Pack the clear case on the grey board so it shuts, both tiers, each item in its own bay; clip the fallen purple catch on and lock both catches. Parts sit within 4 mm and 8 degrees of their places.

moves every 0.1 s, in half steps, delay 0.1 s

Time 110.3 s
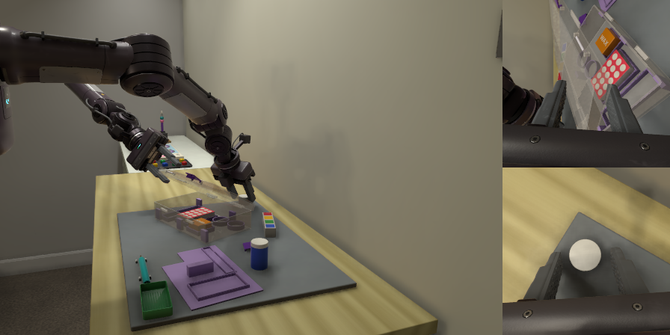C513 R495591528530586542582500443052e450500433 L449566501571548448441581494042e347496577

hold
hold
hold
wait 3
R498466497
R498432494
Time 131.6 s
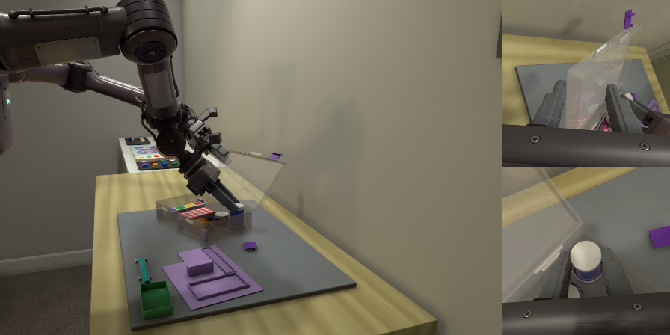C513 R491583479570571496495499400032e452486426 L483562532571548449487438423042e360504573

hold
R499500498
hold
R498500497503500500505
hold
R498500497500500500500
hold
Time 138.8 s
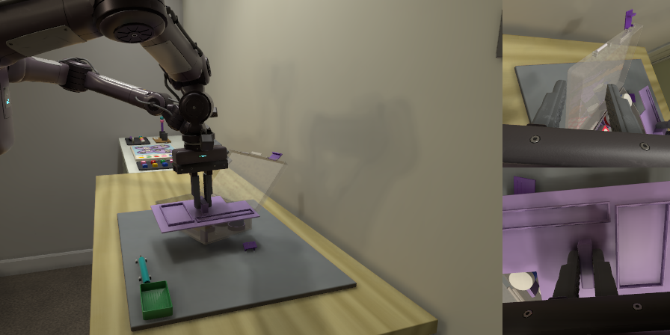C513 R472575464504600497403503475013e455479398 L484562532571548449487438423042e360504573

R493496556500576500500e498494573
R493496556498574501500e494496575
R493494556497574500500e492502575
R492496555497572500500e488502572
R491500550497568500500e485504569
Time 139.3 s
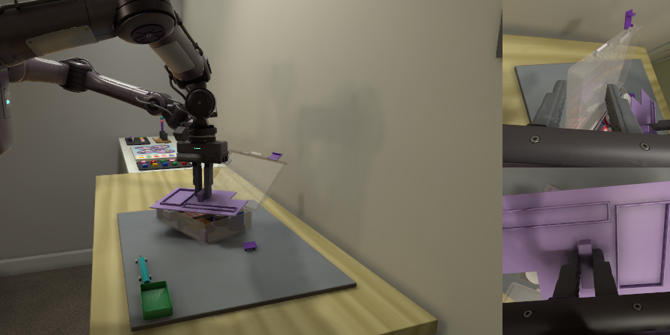C513 R471574480500600493411503545013e453478417 L484562532571548449487438423042e360504573

R492502545498560497500e487514561
R495508531499544498500e492524545
R497512517500526500500e495520531
R499508506500512500500
hold
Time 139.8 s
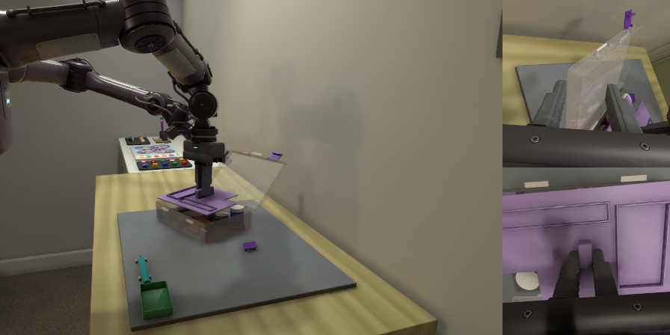C513 R470577489498600492433505574013e451481427 L483562532571548449487438423042e360504573

hold
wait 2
R499498496
R498498494
R498498494
hold
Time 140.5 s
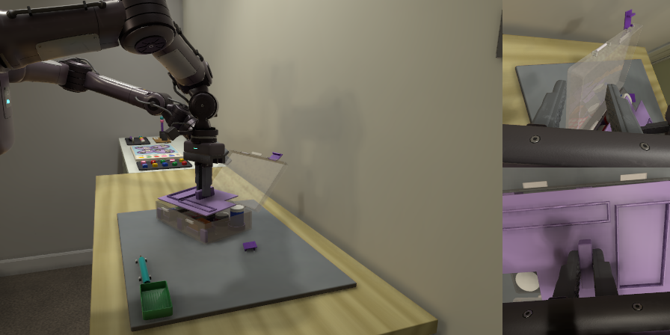C513 R470577488498600492433505574013e451481426 L483562532571548449487438423042e360504573

hold
R500508497
R500516497
R493514497
R489508498
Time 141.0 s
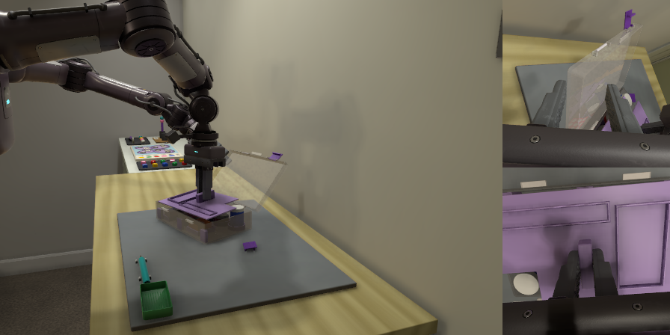C513 R470579488498600492433505574013e451483427 L483562532571548449487438423042e360504573

R490508497
R494512495498500504500
R498514497499498508500
R499516498498498511500
R500516497498500511500
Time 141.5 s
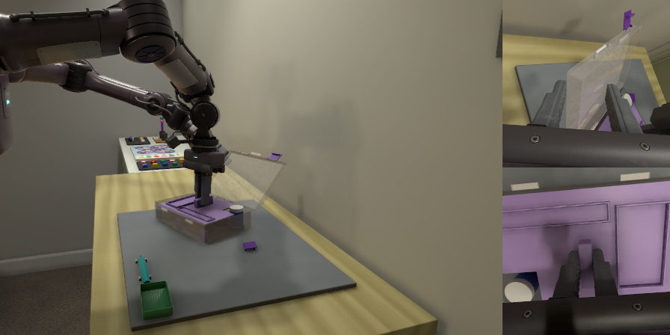C513 R469583488493599491433502574013e451486429 L483562532571548449487438423042e360504573

R500512497499500508500
R500506497
hold
hold
R498498497500500500510
R498498497500500500507
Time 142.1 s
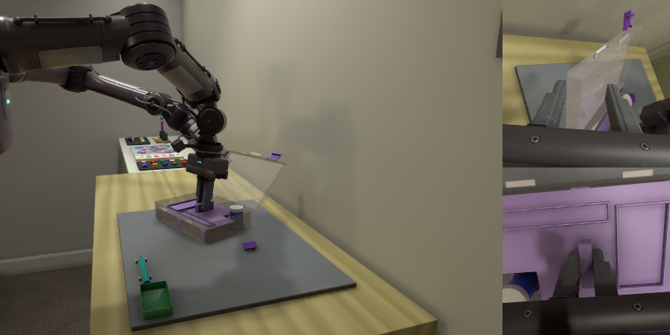C513 R469585488489599490433500574013e451488431 L483562532571548449487438423042e360504573

hold
hold
R499492496
R498464494500498500500e496474501
R494436485503494500511e497448485
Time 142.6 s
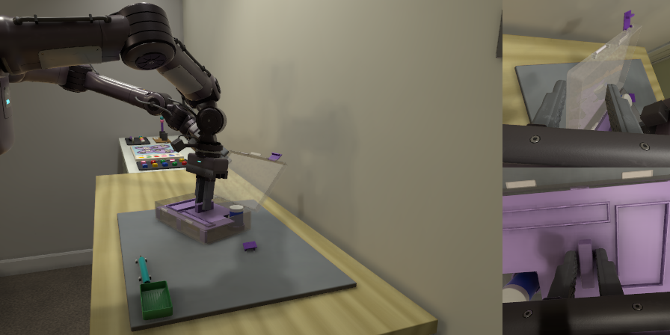C513 R469584488489599490432500574020e451485430 L484562532571548449487438423042e360504573

R485434454504480499500e506442449
R475452422507464500500e513450418
R469472407508454501500
R467488401507450500500
R466498404507450500500
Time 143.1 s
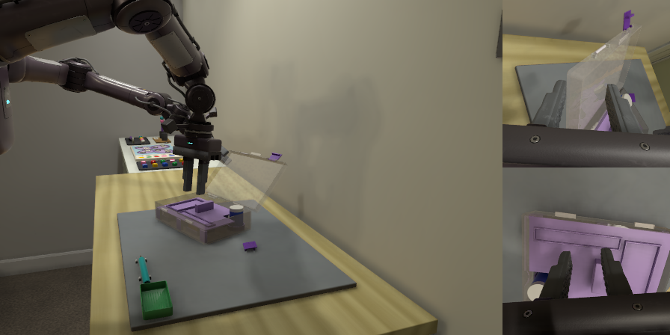C513 R464571471492599493414497551031e453472406 L483562532571548449487438423042e360504573

R466500404507450500500
R467500401506450498500
R465500402506450498500e478490403
R465502402506448498500e471496403
R466506404505450497500e469520397
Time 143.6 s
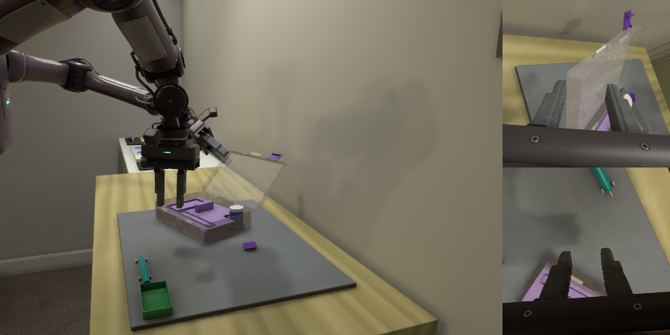C513 R455571445497600497400497504031e448470377 L483562532571548449487438423042e360504573

R468520410505454497500e469544404
R472536422503458498500e471554418
R482544447500472497500e483554448
R489542471499486498500e497546478
R495530489e504530495
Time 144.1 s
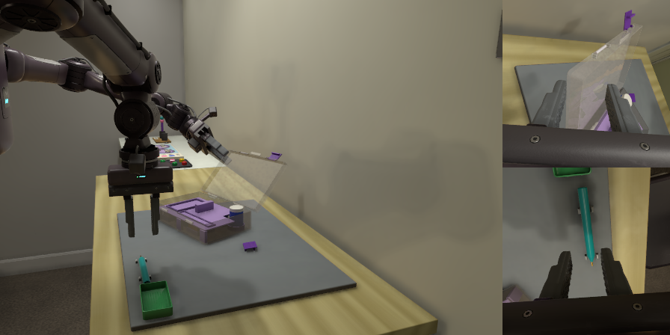C513 R448580425500600500405500468031e441483357 L483562532571548449487438423042e360504573

R498516497
R499506498
hold
hold
R498498501
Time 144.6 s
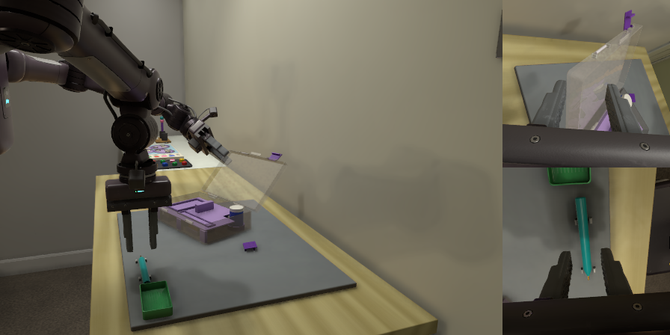C513 R448583424500600500406500467031e441485356 L484562532571548449487438423042e360504573

R498502501
R498520501
R498538501e511522509
R500542500e510532503
R500536500502500499500e506528501
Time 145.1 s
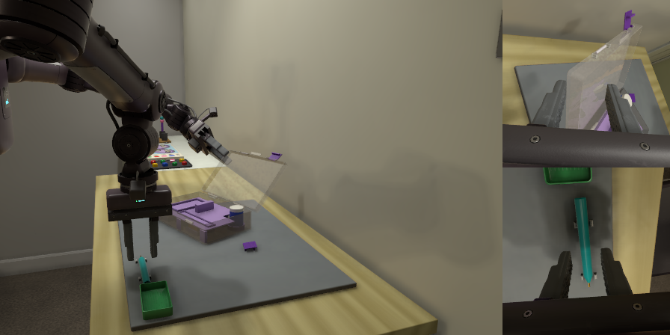C513 R448590424500600500406500467031e443489358 L484562532571548449487438423042e360504573

R497526500e504518502
R497516500e505518507
hold
hold
hold
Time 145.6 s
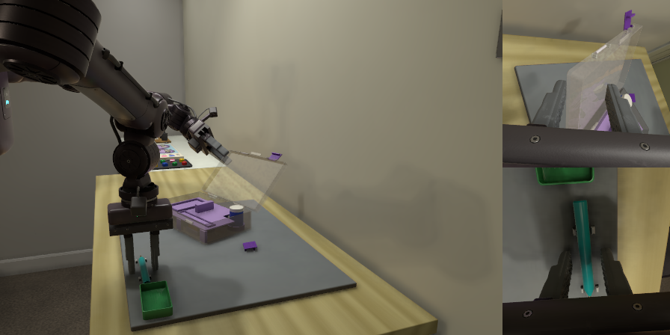C513 R448594424500600500406500467031e443493358 L484562532571548449487438423042e360504573

R499498498500500500479
hold
hold
R497500500
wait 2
R497498500500500500497
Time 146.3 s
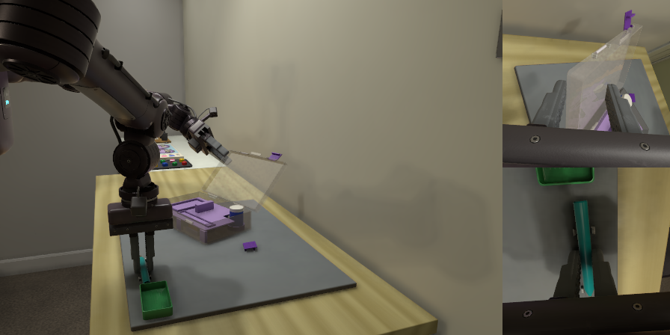C513 R448594424500600500406500467012e443493358 L484562532571548449487438423042e360504573

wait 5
R498500501
hold
hold
hold
R498462501500496500500
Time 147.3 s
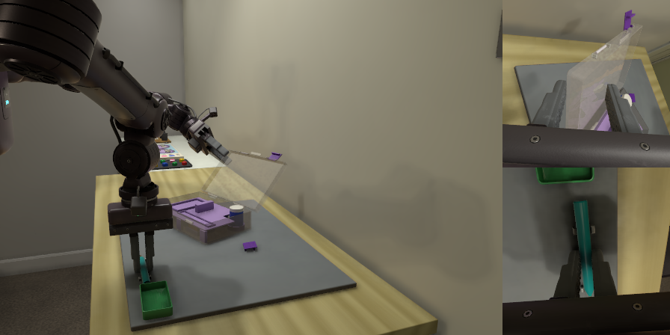C513 R448594425500600500406500467012e443493358 L484562532571548449487438423042e360504573

R500430507500486500500
R504430519500464500500
R508444529500440500500
R513468535500428500500e521474537
R514488537499426498500e525476546
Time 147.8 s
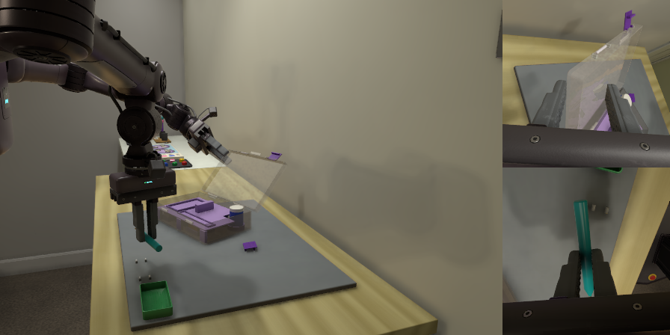C513 R450579430500600500427500431012e445486361 L484562532571548449487438423042e360504573

R513496535499426498500
R511498536500426500500
R511498536500426500500
R511496534500424500500
R511496534502424499500e513484542
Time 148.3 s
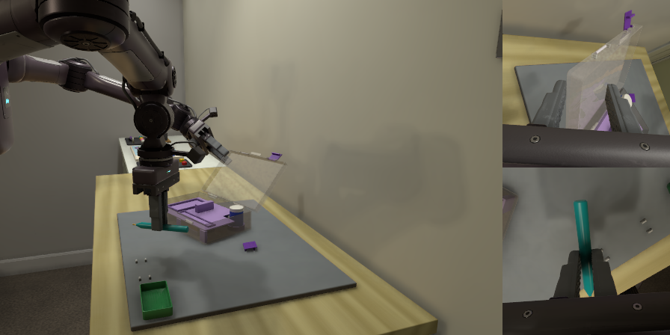C513 R454579441500600500491500400012e450483372 L484562532571548449487438423042e360504573

R511496536502426499500
R511496536500426500500
R513496535500426500500
R513496535500424500500
R513496535502424499500e507484544
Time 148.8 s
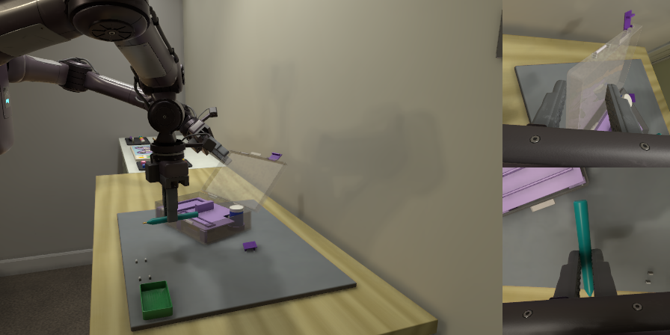C513 R458578451500600500559500420012e453479383 L484562532571548449487438423042e360504573

R513496535502426499500
R511496536500426500500
R513496535500426500500
R513496535500424500500
R511496534502424499500
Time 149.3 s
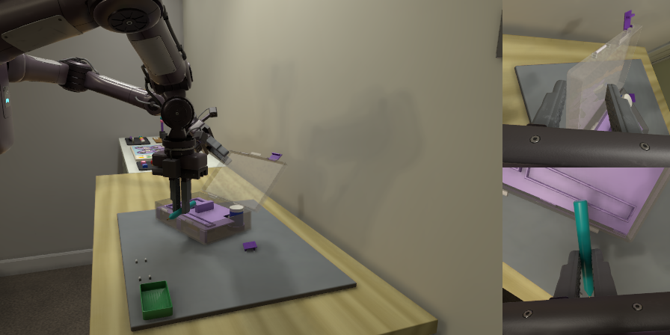C513 R462577461500600500598500479012e454475395 L484562532571548449487438423042e360504573

R511496534502424499500e496482547
R513496535500424500500
R511496536500426500500
R510500532500432500500
R510504527500440500500
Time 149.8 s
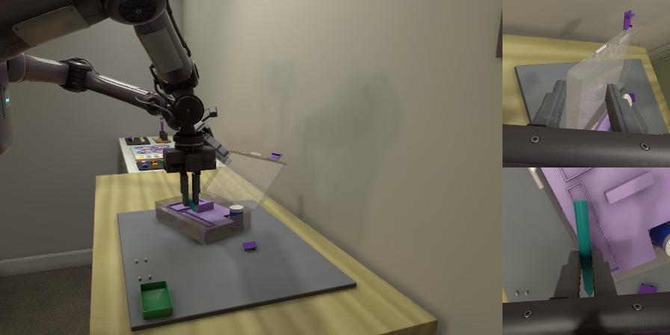C513 R465577471500600500588500548012e453471406 L483562532571548449487438423042e360504573

R505510518502456499500e501510529
R503514510502472499500e506524513
hold
R500502497500498500500
hold
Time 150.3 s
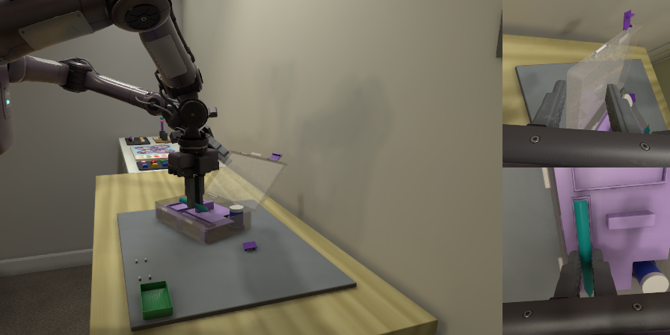C513 R466579475500600500574500567012e453473410 L483562532571548449487438423042e360504573

hold
R499498498
hold
R498508497
R498526494
R499534496
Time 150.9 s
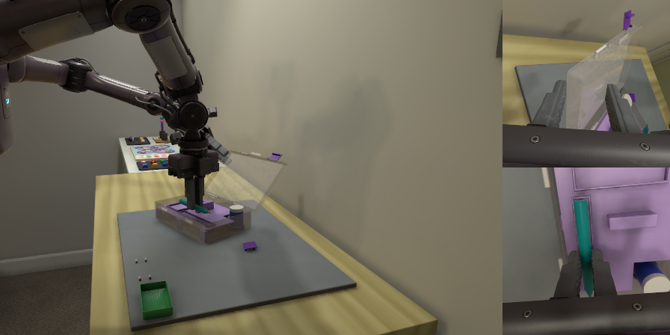C513 R466582474500600500574500567012e454475410 L483562532571548449487438423042e360504573

R499524498500498500500
R499512498
hold
hold
hold
hold
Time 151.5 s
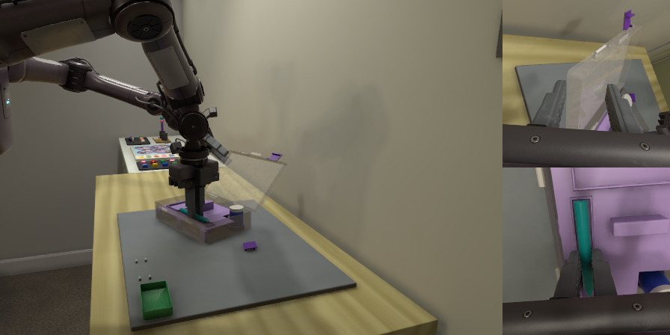C513 R466586474500600500574500568012e454477411 L483562532571548449487438423042e360504573

R499500496
hold
hold
hold
R498500497500500500507
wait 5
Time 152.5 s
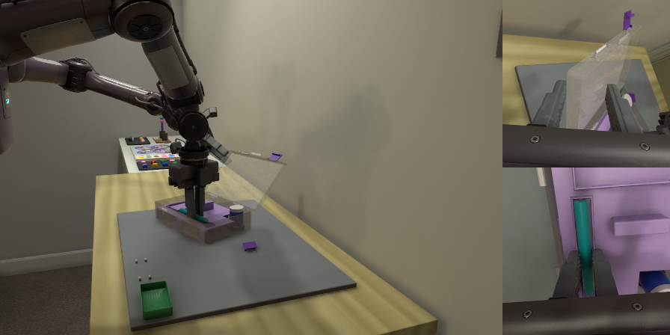C513 R466586474500600500574500568019e454477411 L483562532571548449487438423042e360504573

R499482496
R498450494
R497432475500504500540
R492438444500510500540
R493456417500514500531
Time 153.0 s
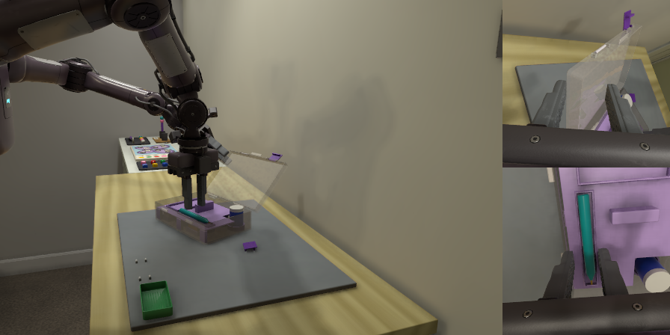C513 R466576470500600500575500566040e452470402 L483562532571548449487438423042e360504573

R491478404500516500500
R490494399500516500500e492518403
R490498399500516500500e487526402
R492500398500516500500
R490500399500514500500
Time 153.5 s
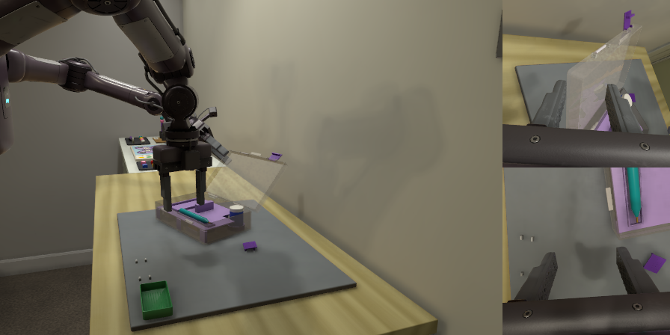C513 R464571444501600501584499554064e448473374 L483562532571548449487438423042e360504573

R490498399498514501500
R489498398498516501500
R490500399500518500500
R491502401500516500500
R491512404498514501500
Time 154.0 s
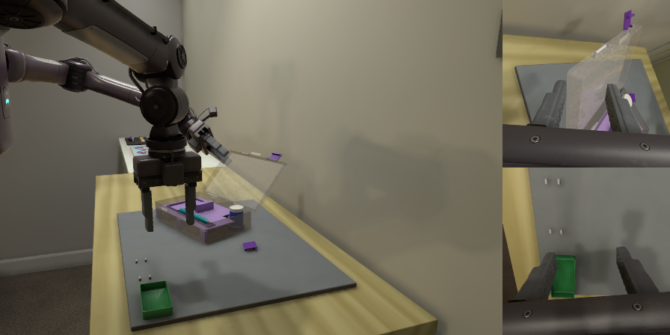C513 R461571416500600501591499540064e433484347 L483562532571548449487438423042e360504573

R489524412498514501500
R491534428497512500500
R495540455499508498500
R497534478
R499522491
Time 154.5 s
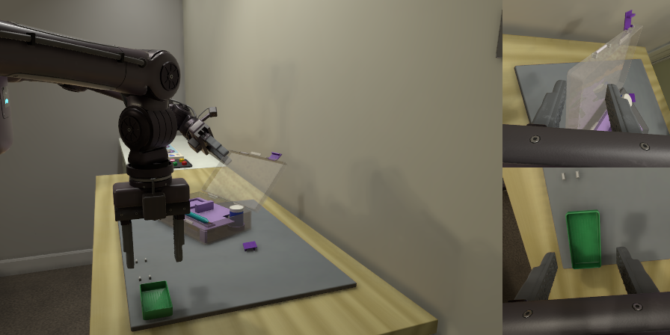C513 R460580397500600501595500531064e420496337 L483562532571548449487438423042e360504573

R499510498
hold
hold
R497498500
hold
hold
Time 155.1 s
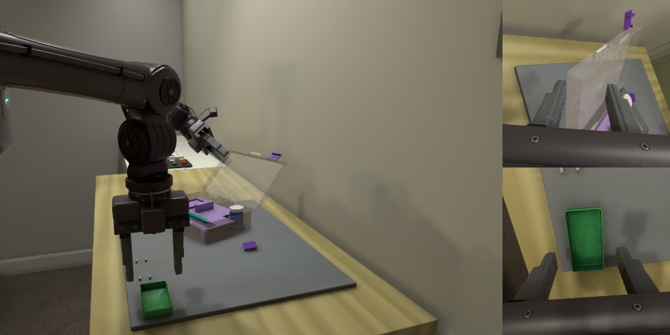C513 R460582397500600500595500531064e420496337 L484562532571548449487438423042e360504573

hold
R497498502
hold
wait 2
R497520500
R497540500
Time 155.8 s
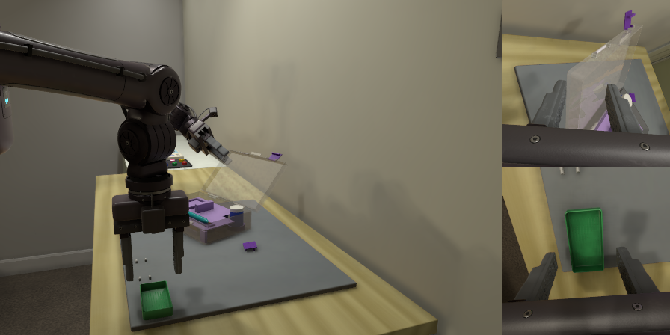C513 R460584397500600500595500531064e421496337 L484562532571548449487438423042e360504573

R498542501
R498536501500502500500e520496511
R498524501e516500508
R497514500500500500500e511502505
R497506500e508500504
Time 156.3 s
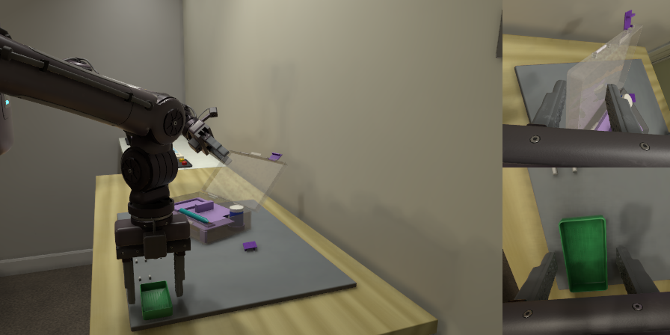C513 R460593397500600500595500530064e424496339 L484562532571548449487438423042e360504573

Re507498503
hold
R499498498500500500479
hold
R497498500
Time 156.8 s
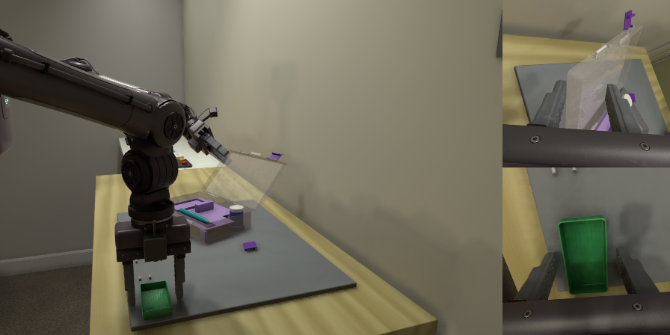C513 R460593397500600500595500530064e424496339 L484562532571548449487438423042e360504573

hold
hold
hold
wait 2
R497466507500502500500
R497434517500506500500
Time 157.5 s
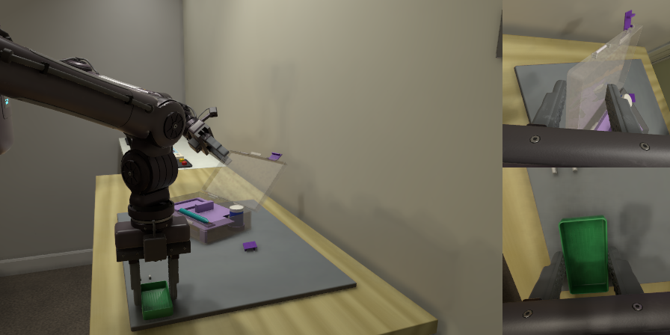C513 R460593397499600500595501530045e423496339 L484562532571548449487438423042e360504573

R497430544500514500500
R498444573500522500500e556474541
R499466592500528500500e573464566
R497486600500532500500
R498492602499534498500
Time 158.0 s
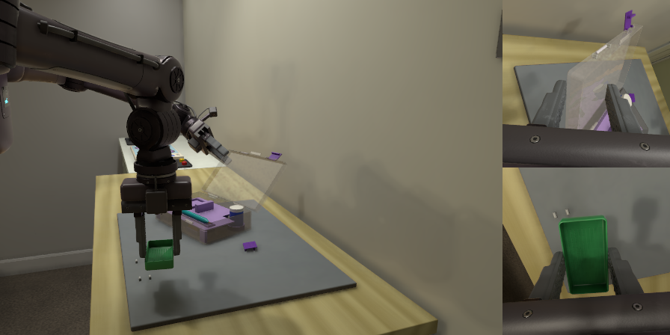C513 R460578415500600500599500512045e437488351 L484562532571548449487438423042e360504573

R494496599500534500500
R494494599500532500500
R496494601502532499500e548484596
R497496600502534499500e539484597
R497496600500534500500e532484600
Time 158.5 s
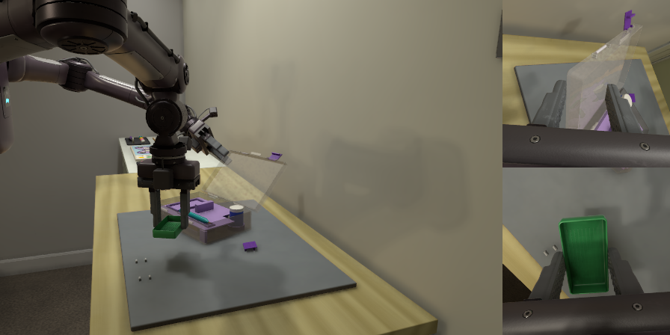C513 R459577443500600499598500480045e452483377 L484562532571548449487438423042e360504573

R497496600500532500500e524488603
R497496600502532499500e513484606
R497494600502532499500e507490603
R498494597502532499500e502504599
R496496598502534499500e497512596
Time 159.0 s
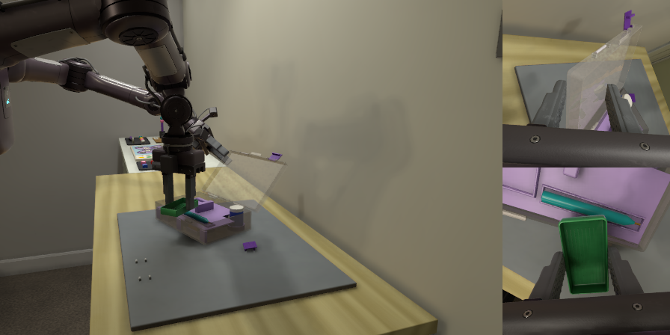C513 R459577472500600499587500450045e455480406 L484562532571548449487438423042e360504573

R498498597500532500500e489512596
R496502588500530500500e483510590
R498504577502526499500e476498583
R498508553502518499500
R500510527502510499500
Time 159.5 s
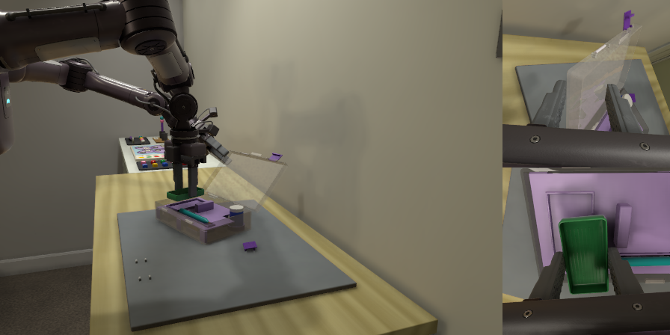C513 R458577497500600499569500428045e451482428 L483562532571548449487438423042e360504573

R499508508
R500502500
hold
hold
hold
hold
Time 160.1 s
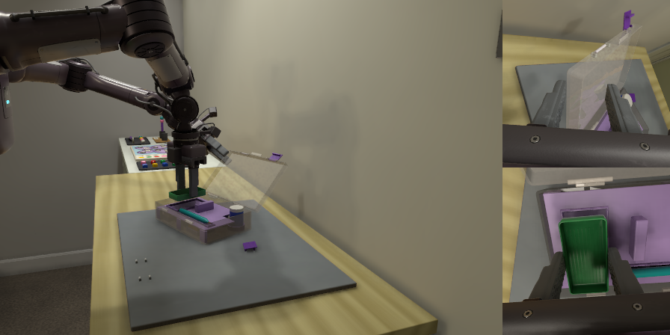C513 R458579499500600500567500426045e450483430 L483562532571548449487438423042e360504573

R499498496
R500498493
hold
hold
hold
R499516498500502500500
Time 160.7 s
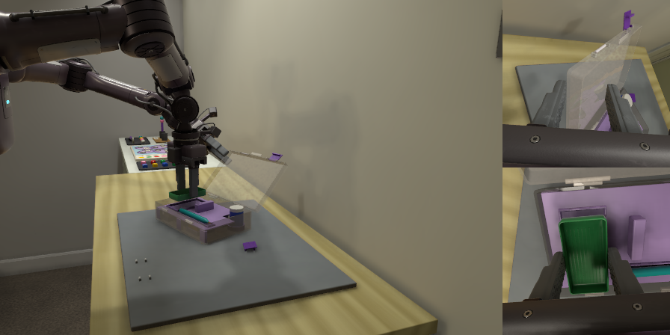C513 R458579499500600500567500426045e451483429 L483562532571548449487438423042e360504573

R500532500500504500500
R500530500
R500518500
R499508498
hold
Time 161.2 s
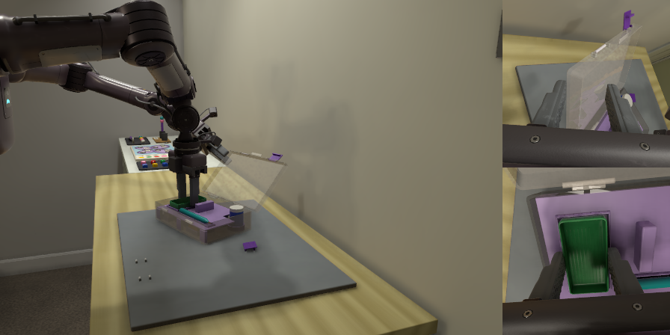C513 R459585499500600500566500425045e450487431 L483562532571548449487438423042e360504573

hold
hold
R499500496500502500507
hold
R499500496500500500500
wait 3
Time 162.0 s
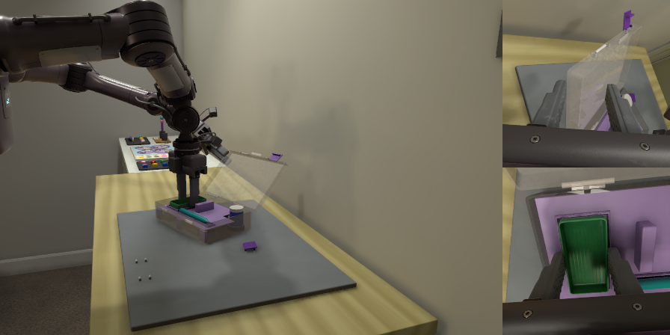C513 R459585499500600500566500425045e451487431 L483562532571548449487438423042e360504573

hold
hold
R498480497
R501448494500502500500
R511434480500518500500
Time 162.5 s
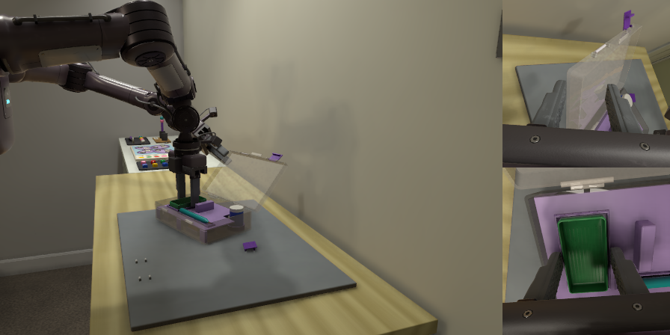C513 R459582499500600500566500425052e451484430 L483562532571548449487438423042e360504573

R527438459500542500497e507464461
R540458442500558500500e508468453
R545478436500566500500e512488448
R544492434500568500500e511498450
R544496434500570500500e508496453
